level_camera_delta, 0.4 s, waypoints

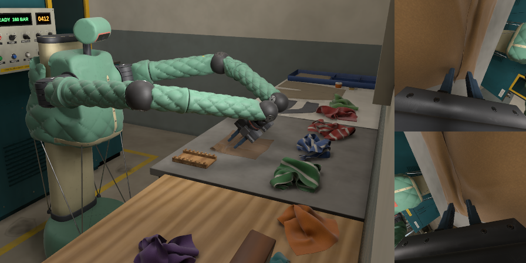R 166 558 1511, -57 76 31, 67 65 -36, 28. L 242 557 1652, -57 76 31, -67 -65 37, 27. Base. Camera 1393, 1 32 95, 100 -2 0

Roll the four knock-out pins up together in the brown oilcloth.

R494476509485500471509 L488476497484500471510 B500500500
